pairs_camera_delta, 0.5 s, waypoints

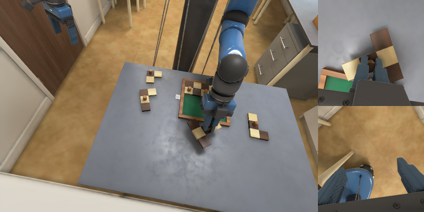R -392 -297 674, -17 59 79, -81 -55 23, 94. L 178 72 570, -9 78 62, -99 -10 -1, 14. Base. Camera 580, 6 -51 -86

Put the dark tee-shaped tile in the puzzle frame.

R: position x=+0 y=+0 z=+0 | L: position x=+32 y=-56 z=+36 rotation rx=+2.4 ry=-17.8 rz=-29.1 grip=-14 | base forward=+0 left=+0 turn_left=+0.0
